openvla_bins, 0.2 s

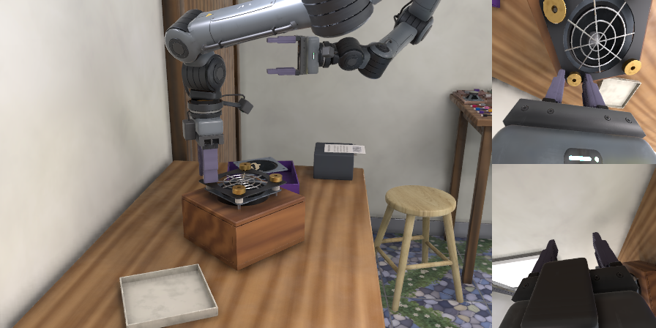R 68 -286 1319, -100 4 -6, 2 95 32, 70. L -78 19 1033, 1 94 33, 27 31 -91, 35. Base. Camera 508, -2 -94 -33

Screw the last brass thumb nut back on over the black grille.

128 128 128 128 128 128 189 128 128 128 127 67 107 1 128 128 128
